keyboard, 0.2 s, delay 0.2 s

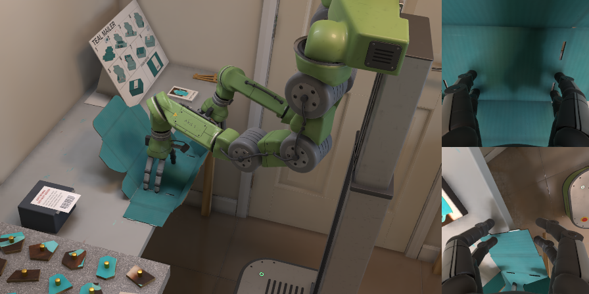R 24 1125 1554, -31 95 7, 77 29 -57, 69, tips 18 -43 147, 18 42 147, -18 42 147, -18 -42 147. L -110 1120 1314, -1 100 1, -27 0 -96, 126, tips 18 74 146, 18 -74 147, -18 -74 147, -18 74 147. Base. Camera 1135, 5 61 79, 100 -7 0

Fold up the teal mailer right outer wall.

R> a8 r1 w3 j2 z2 L> f1
